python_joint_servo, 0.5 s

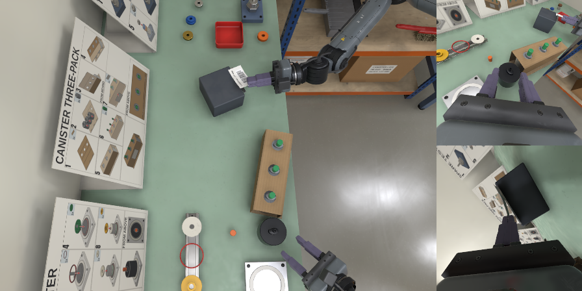R joints 65 53 -100 106 33 -35 0, 653 -185 92, 96 25 -12, -20 33 -92, 0. L joints 38 88 -44 122 -31 5 -98, 511 305 136, 61 -54 -57, -66 -75 0, 44. Torso joints 373. Base. Camera 720 333 954, 1 -32 -95, -99 -11 3
right.servo_j([1.138, 0.919, -1.752, 1.845, 0.580, -0.605, -0.008])
right.gripper.move(0.000)
left.servo_j([0.662, 1.538, -0.764, 2.126, -0.547, 0.080, -1.719])
left.gripper.move(0.044)
torso.move(0.373)
base.move(0.000, 0.000, 0.000)

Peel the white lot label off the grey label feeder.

right.servo_j([1.166, 0.960, -1.705, 1.882, 0.469, -0.615, 0.107])
